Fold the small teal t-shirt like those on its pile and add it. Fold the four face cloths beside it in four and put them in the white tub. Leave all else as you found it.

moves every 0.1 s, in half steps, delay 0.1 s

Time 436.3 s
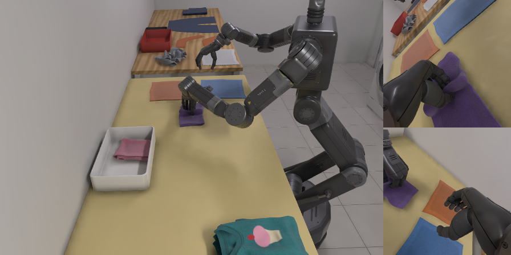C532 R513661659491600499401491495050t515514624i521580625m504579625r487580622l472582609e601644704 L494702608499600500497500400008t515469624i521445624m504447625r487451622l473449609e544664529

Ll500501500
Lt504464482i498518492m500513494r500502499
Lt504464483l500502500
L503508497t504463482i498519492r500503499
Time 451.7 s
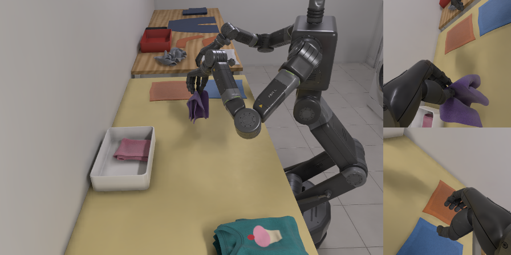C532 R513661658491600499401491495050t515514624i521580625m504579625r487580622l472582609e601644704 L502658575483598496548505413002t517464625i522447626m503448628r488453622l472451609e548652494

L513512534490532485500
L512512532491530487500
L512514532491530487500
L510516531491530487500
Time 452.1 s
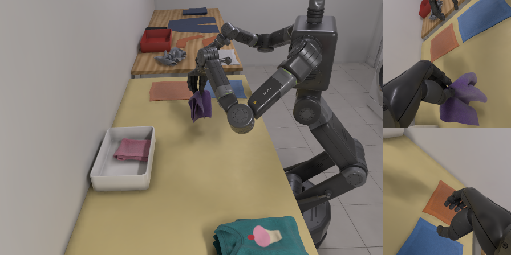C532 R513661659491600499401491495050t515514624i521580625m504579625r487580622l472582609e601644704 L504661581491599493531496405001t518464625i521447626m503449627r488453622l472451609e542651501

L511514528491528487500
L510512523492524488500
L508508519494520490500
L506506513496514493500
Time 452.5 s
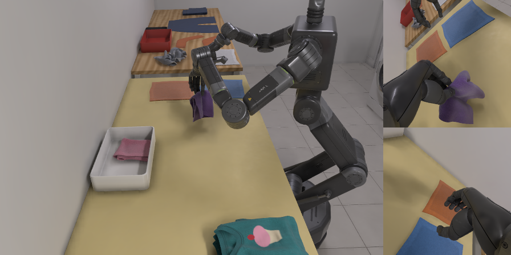C532 R513661659491600499401491495050t515514624i521580625m504579625r487580622l472582609e601644704 L506664587498599488512488401001t518465625i521447626m503449627r488453622l472451609e538651509

L504502507497508497500
hold
hold
hold
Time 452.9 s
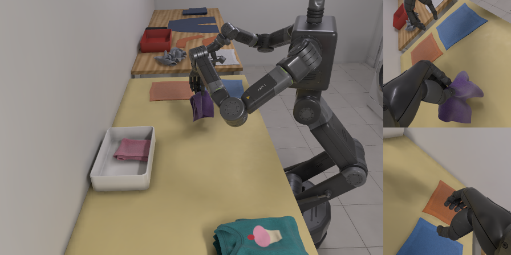C532 R513661659491600499401491495050t515514624i521580625m504579625r487580622l472582609e601644704 L506665589501599486505486401001t519465625i521447626m503450627r488453622l472451609e537650512

hold
hold
hold
hold
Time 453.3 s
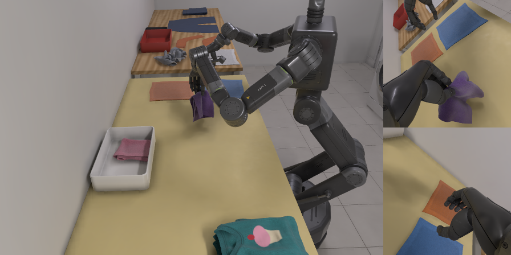C532 R513661659491600499401491495050t515514624i521580625m504579625r487580622l472582609e601644704 L506665588501599486505486401001t519465625i521447626m503450627r488453622l472451609e537650512

hold
hold
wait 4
L503504497502500499500
L505510496503500500500
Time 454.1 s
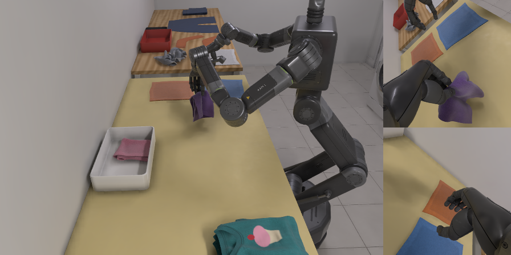C532 R513661659491600499401491495050t515514624i521580625m504579625r487580622l472582609e601644704 L506665588501599486505486401001t519465625i521447626m503450627r488453622l472451609e537650512

L506516492504500502500
L508520491504500502500
L508522491506500500500
L506524492506500500500
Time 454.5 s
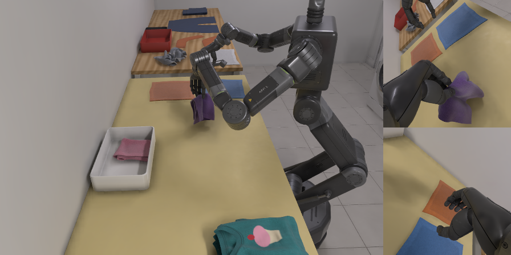C532 R513661659491600499401491495050t515514624i521580625m504579625r487580622l472582609e601644704 L507669587500599489505489401001t519465625i521447626m503449627r488453622l472451609e539652509

L506524492506500500500
L506526492506500500500
L505526493506500500500
L503526492506500500500
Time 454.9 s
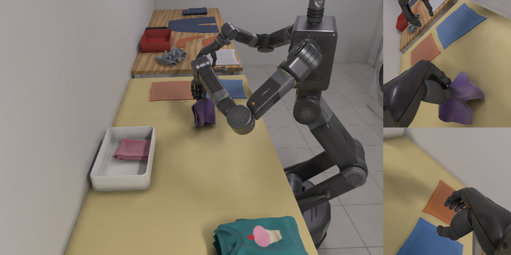C532 R513661659491600499401491495050t515514624i521580625m504579625r487580622l472582609e601644704 L508675586500600493505493400001t519464625i521447626m503449627r488453622l472451609e543655506

L503526492506500500500
L503526492506500500500
L503526495
L503526495504500499500
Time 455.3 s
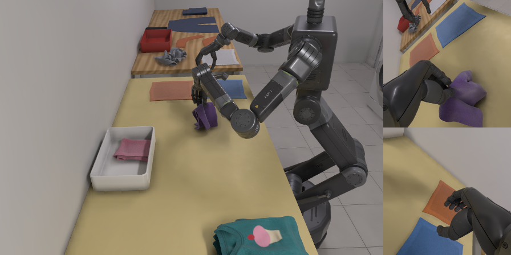C532 R513661659491600499401491495050t515514624i521580625m504579625r487580622l472582609e601644704 L509680585500600497505497400001t518464625i521447627m503449627r488453622l472451609e547657502

L503522495506500500500
L503520495
L503514497
L502512499503500500500
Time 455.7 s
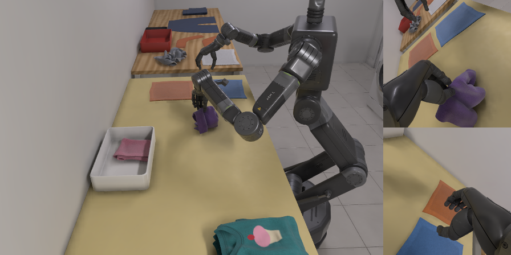C532 R513661659491600499401491495050t515514624i521580625m504579625r487580622l472582609e601644704 L509685584500600499505499400001t518464625i521446627m503449627r488453622l472451609e550659500

hold
hold
hold
hold
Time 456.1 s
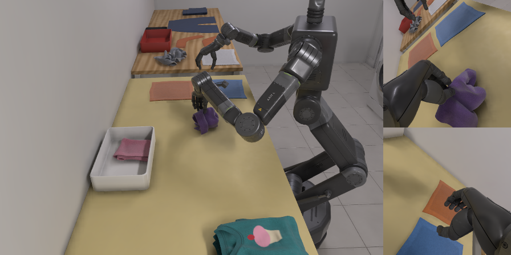C532 R513661658491600499401491495050t515514624i521580625m504579625r487580622l472582609e601644704 L509686584500600500505500400001t518464625i521446627m503449627r488453622l472451609e551660500

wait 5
L510502499
L520506499
L530512501
L535516501498502501500
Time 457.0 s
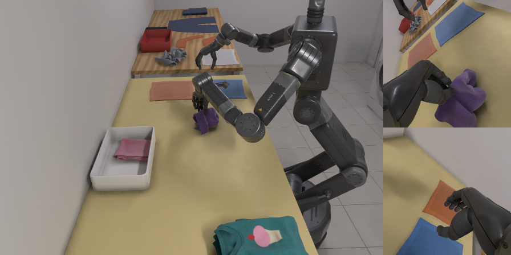C532 R513661659491600499401491495050t515514624i521580625m504579625r487580622l472582609e601644704 L510687584500600500505500400001t518464625i521446627m503449627r488453622l472451609e552660499

L538520502
L540520500
L538520502
L537520503
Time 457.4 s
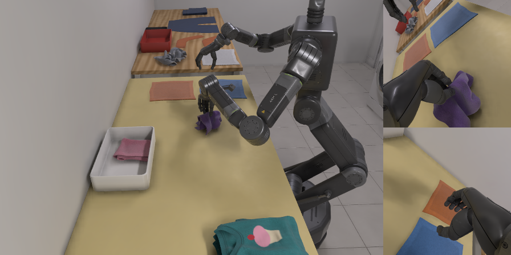C532 R513661659491600499401491495050t515514624i521580625m504579625r487580622l472582609e601644704 L517691584499600500505500400001t518464625i521446627m503449627r488453622l472451609e555662497

L530518501
L518510500
L510506499
hold
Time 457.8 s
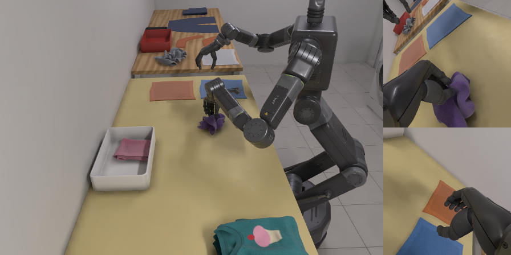C532 R513661659491600499401491495050t515514624i521580625m504579625r487580622l472582609e601644704 L522694584499600500505500400001t518464625i521446627m503449627r488453622l472451609e559664495

hold
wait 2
Lt501465482i498521490m502511493r499497500l499497501
Lt499484493i499505497m501497498r500492500l498490502
Lt497508499i500487500m500482499r498474502l499479501
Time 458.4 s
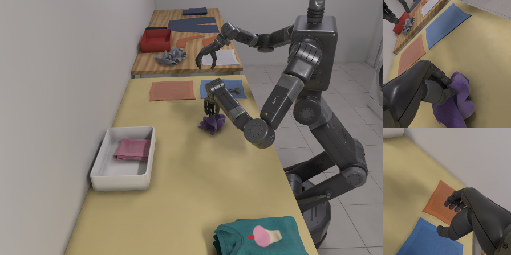C532 R513661658491600499401491495050t515514624i521580625m504579625r487580622l472582609e601644704 L523695584500600500504500400002t519464625i521446627m504449627r487452622l472450609e559664495

Lt496517500i500482500m499479499r500475500l500478500
Lt496520500i500481499m500482498
Lt497517500i500487498m500489498l501492499
Lt499506500i500496499m500496500l501495499
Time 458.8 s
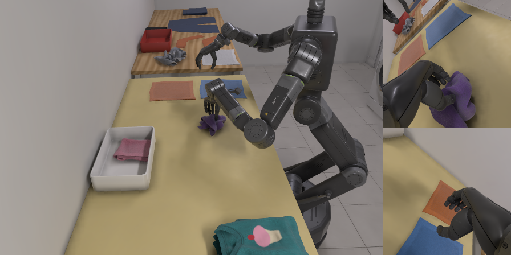C532 R513661659491600499401491495050t515514624i521580625m504579625r487580622l472582609e601644704 L523695584500600500504500400037t515479624i521427626m504427625r487427622l471427610e559664495

Lt500500501
Lm500501501
Lt501498500i500501500
hold
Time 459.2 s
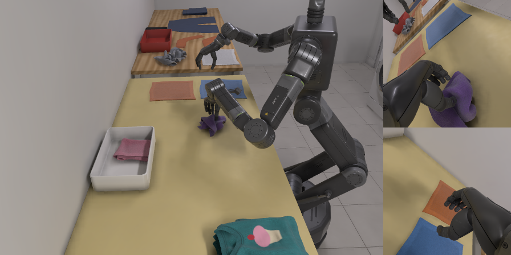C532 R513661658491600499401491495050t515514624i521580625m504579625r487580622l472582609e601644704 L523695584500600500504500400040t515481624i521425625m504425626r487426622l472423609e559664495

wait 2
L504480499500498500500t500502500i500498500m500498500r500497500l500497500
L506458498
L506440495502496499500t500502500i500498500
L507436489502492499500
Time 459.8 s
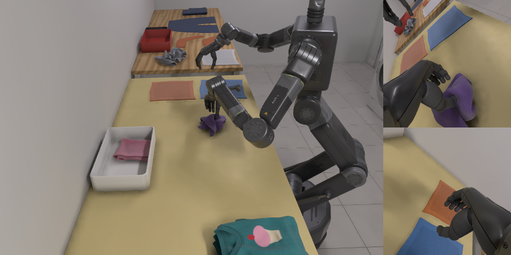C532 R513661658491600499401491495050t515514624i521580625m504579625r487580622l472582609e601644704 L524690584500600500505500400043t515482624i521424625m504424626r487423622l472421609e558663495

L508442485500484500500
L509450479500478500500
L507456471500472500500e512492477
L506460461500468500500
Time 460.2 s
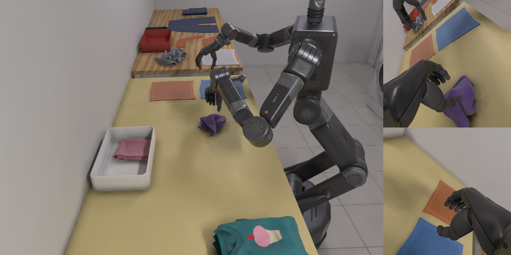C532 R513661659491600499401491495050t515514624i521580625m504579625r487580622l472582609e601644704 L525679581500600500517500402044t515483624i521423625m504424626r487423622l472421609e557660492

L505464451500466500500
L506466442500466500500
L504470434500468500500
L503476426499468498500
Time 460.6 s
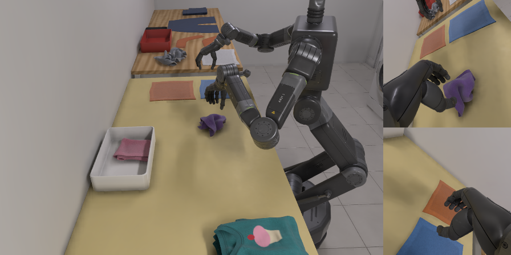C532 R513661658491600499401491495050t515514624i521580625m504579625r487580622l472582609e601644704 L526672571500600501540501408044t515483624i521423625m504424626r487423622l472421609e561656484

L502482425499470498500
L501488431500474500500
L502492443500480500500
L502496456500486500500
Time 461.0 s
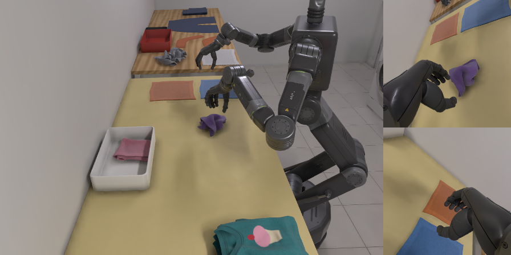C532 R513661658491600499401491495050t515514624i521580625m504579625r487580622l472582609e601644704 L526669556500600501557501418044t515483624i521423625m504424626r487423622l472421609e571648471

L500498476497492500500
hold
hold
L501498502500500500500
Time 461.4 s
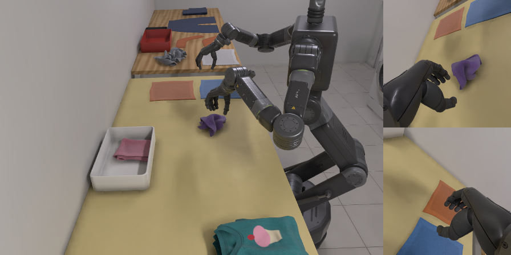C532 R513661658491600499401491495050t515514624i521580625m504579625r487580622l472582609e601644704 L526669552500600500561500421044t515483624i521423625m504424626r487423622l472421609e575643467

L501498502
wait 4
L500500503
hold
hold
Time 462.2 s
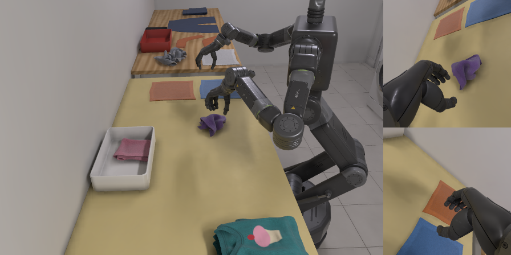C532 R513661658491600499401491495050t515514624i521580625m504579625r487580622l472582609e601644704 L526669552500600500561500421044t515483624i521423625m504424626r487423622l472421609e575644467

hold
L498502501500492500500t500503500i500497500m500497500r500497500l500497500
L495506504500484500500
L492512506500476500500
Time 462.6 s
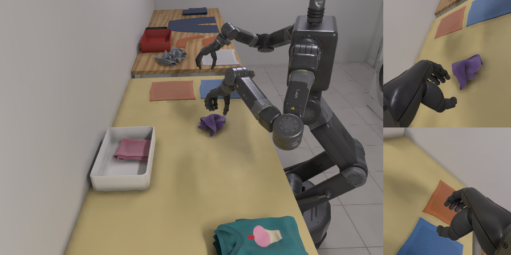C532 R513661658491600499401491495050t515514624i521580625m504579625r487580622l472582609e601644704 L526669552500600500563500422045t515483624i521423625m504423626r487422622l472420609e575644467

L489516509500470500500
L489524509500466500500
L489530509500464500500
L491536511498464501500
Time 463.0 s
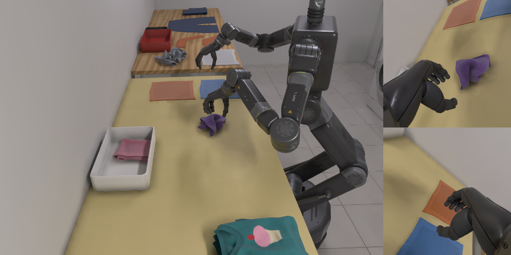C532 R513661658491600499401491495050t515514624i521580625m504579625r487580622l472582609e601644704 L523674553500600500579500438050t515486624i521421625m504421626r487420621l472418609e575650471

L491540511498464501500
L491542511498464501500
L492546512500464500500
L492550512500466500500
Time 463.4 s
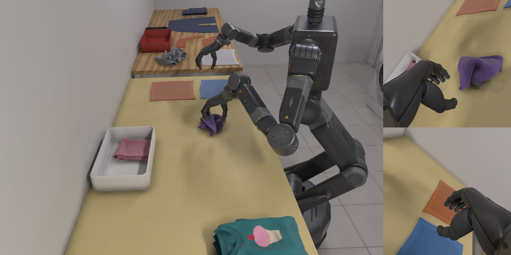C532 R513661658491600499401491495050t515514624i521580625m504579625r487580622l472582609e601644704 L521682555500600500592500460050t515486624i521421625m504421626r487420621l472418609e576659478

L495554512500470500500
L496554511498474501500
L498552510498478501500
L498546507500482500500
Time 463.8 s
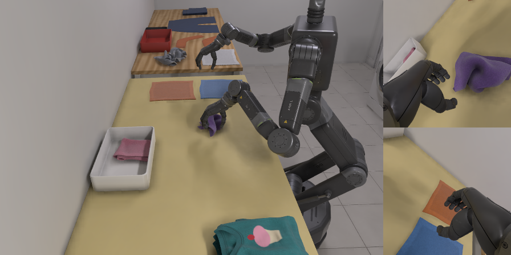C532 R513661658491600499401491495050t515514624i521580625m504579625r487580622l472582609e601644704 L520693558500600500598500480050t515486624i521421625m504421626r487420621l472418609e580668486

L497536505500488500500
L500518503500494500500
L501506502
hold
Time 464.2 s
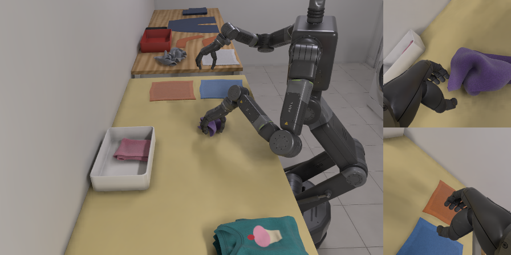C532 R513661658491600499401491495050t515514624i521580625m504579625r487580622l472582609e601644704 L520699558500600500599500487050t515486624i521421625m504421626r487420621l472418609e583672489

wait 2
L500502500
L500508500
L500514500
L500514500
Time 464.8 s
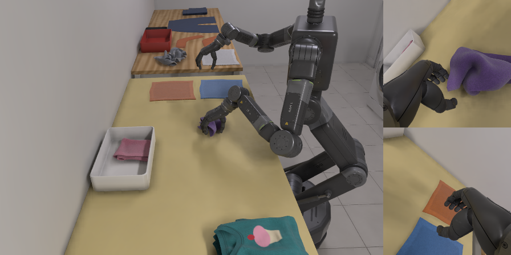C532 R513661658491600499401491495050t515514624i521580625m504579625r487580622l472582609e601644704 L520700559500600500599500487050t515486624i521421625m504421626r487420621l472418609e583672489

L500512500
L501508502
L501506502
L500504500
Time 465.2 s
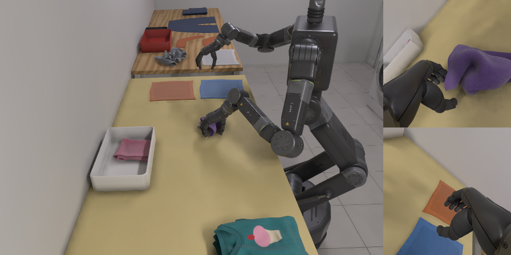C532 R513661658491600499401491495050t515514624i521580625m504579625r487580622l472582609e601644704 L520703559500600500599500487050t515486624i521421625m504421626r487420621l472418609e584672489

L500504500
L502504499
L502506499
hold
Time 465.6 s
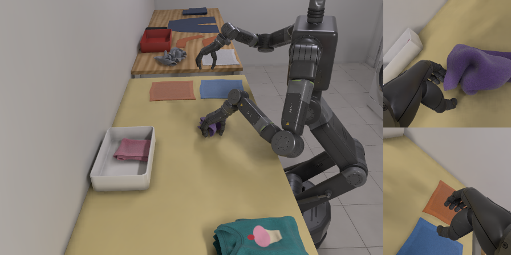C532 R513661658491600499401491495050t515514624i521580625m504579625r487580622l472582609e601644704 L520703559500600500599500487050t515486624i521421625m504421625r487420621l472418609e585672489

hold
Lt500497500i500503500m500503500r500503500l500504500
L502504499t500494500i500505500m500505500r500505500l500506500
hold
Li500505500m500505500r500505500l500506500
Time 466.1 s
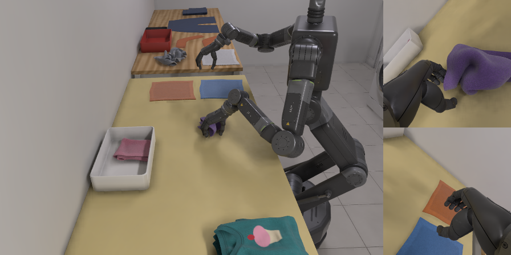C532 R514661658491600499401491495050t515514624i521580625m504579625r487580622l472582609e601644704 L520703559500600500599500487047t515485624i521422625m504423625r487422622l472421609e585672489

Lt500496500i500505500m500505500r500505500l500506500
Lt500496500i500505500m500505500r500505500l501506500
L500502500t500496500i500505500m500505500r500505500l501506500
Lt500495500i500506500m500505500r500505500l500505500
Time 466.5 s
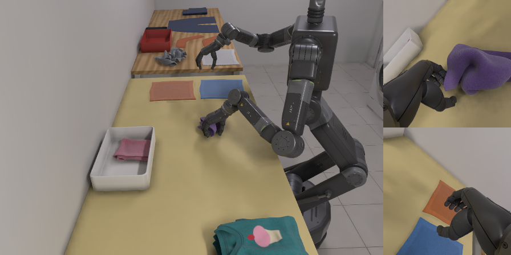C532 R513661658491600499401491495050t515514624i521580625m504579625r487580622l472582609e601644704 L520703559500600500599500487038t515481624i521426626m504429625r487428622l472428609e585672489

L500504500t500495500i500506500m500505500r500505500l500505500
L502504499500500500500t500495500i500506500m500505500r500505500l500505500
Lt500495500i500506500m500505500r500505500l500505500
Lt500495500i500506500m500505500r500505500l500505500
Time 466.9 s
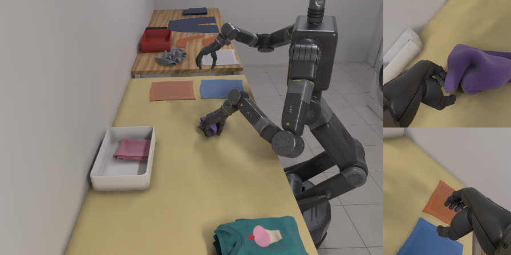C532 R513661658491600499401491495050t515514624i521580625m504579625r487580622l472582609e601644704 L520703559500600500599500487027t515476625i521432626m504436625r487435622l472435609e585672489

Lt500494500i500506500m500505500r500505500l500505500
L500504500t500494500i500507500m500505500r500505500l500505500
Lt500494500i500507500m500505500r500505500l500505500
Lt500493500i500508499m500505500r500505500l500505500
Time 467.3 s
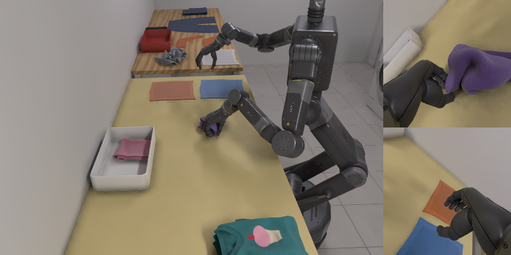C532 R513661658491600499401491495050t515514624i521580625m504579625r487580622l472582609e601644704 L520703559500600500599501487016t515471625i521438626m504442625r487441622l472442609e585672489

Lt500493500i500508499m500505500r500505500l500505500
Lt500493500i500508499m500505500r500505500l500505500
Lt500493500i500506500m500506500r500505500l500505500
Lt500492499i500506499m500506499r500506500l501504500
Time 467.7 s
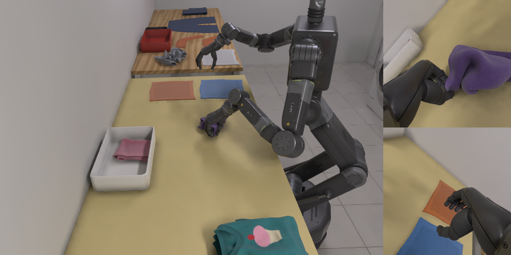C532 R514661658491600499401491495050t515514624i521580625m504579625r487580622l472582609e601644704 L520703559500600500599500487004t515466625i521447626m504448626r487447622l472448609e585672489

Lt500490499i500506499m500505500r500505500
L499504498t500489498
Lt502480494i499509497m501506497
Lt504466485i498517492m501510494
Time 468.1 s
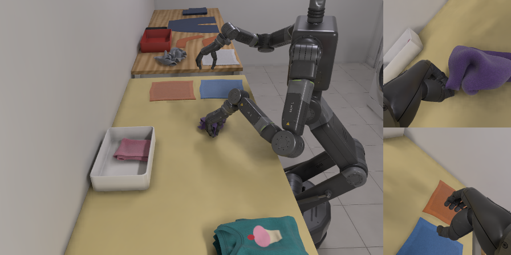C532 R514661659491600499401491495050t515514624i521580625m504579625r487580622l472582609e601644704 L520703559500600500599500487001t515465626i522448626m503450627r487453622l473451609e585672489

L500504500t506455476i497524488m502513492
Lt505457477
hold
Lm503510494
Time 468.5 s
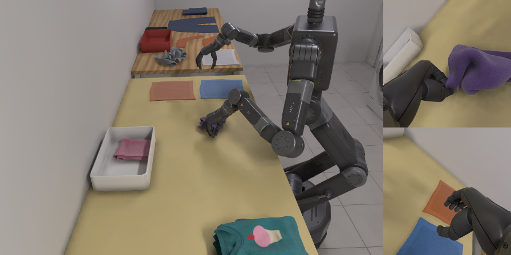C532 R514661658491600499401491495050t515514624i521580625m504579625r487580622l472582609e601644704 L520703559500600500599500487000t515461625i520447626m502453625r487453622l473451609e585672489

L500502500
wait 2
L498488501500500503500
L498476501501500504500
L497460503501500507500
L500450503502500509500
